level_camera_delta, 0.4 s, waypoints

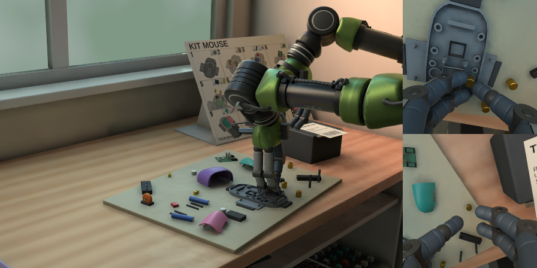R 220 341 1260, 0 100 1, 90 0 43, 14, tips 0 -16 145, 12 15 146, -12 15 146. L 160 420 1063, 14 99 1, 50 -7 86, 3, tips 0 12 146, 12 -11 147, -12 -6 146. Base. Camera 457, 1 29 96, 100 -3 0

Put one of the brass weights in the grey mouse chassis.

R500500500500500500501t500500500i500500500m500500500 L500504500499500509497t500498499i500504499m500500500 B500500500
